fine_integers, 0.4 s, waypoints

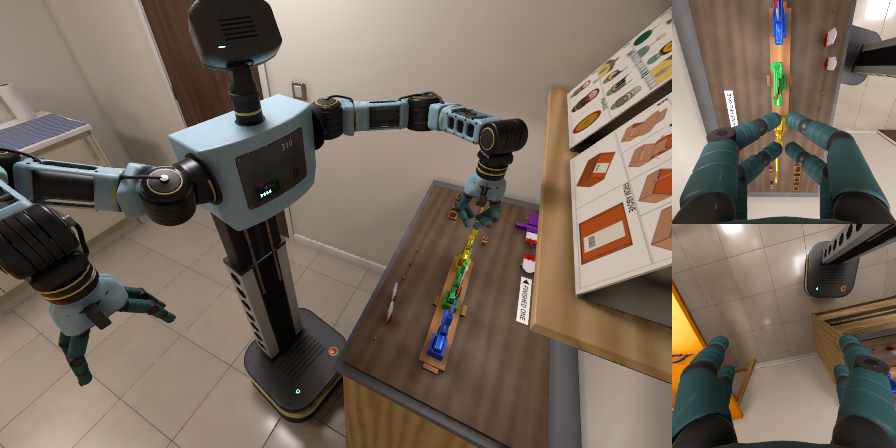R 224 -431 1269, 0 0 -100, 0 100 0, 112, tips 19 -66 131, 19 66 131, -19 66 131, -19 -66 131. L 526 268 1214, 0 0 -100, -98 -22 0, 4, tips 19 9 130, 19 -11 128, -19 -9 128, -19 9 129. Base. Camera 661 -387 1725, -51 55 -66, 76 65 -3
22433,-43071,126896,1,-31398,-27,11170,1858,-6589,13114,1857,6575,13119,-1857,6574,13120,-1857,-6575,13119,52585,26802,121435,-24500,19635,20,361,1855,928,12973,1857,-1053,12814,-1857,-938,12850,-1857,902,12871,0,0,0

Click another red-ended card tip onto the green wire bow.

22435,-43071,126895,1,-31408,-26,11170,1858,-6583,13116,1857,6567,13123,-1857,6567,13123,-1857,-6567,13123,52584,26802,121437,-24498,19633,24,0,1855,733,12817,1857,-855,12689,-1857,-698,12689,-1857,695,12716,14,0,0
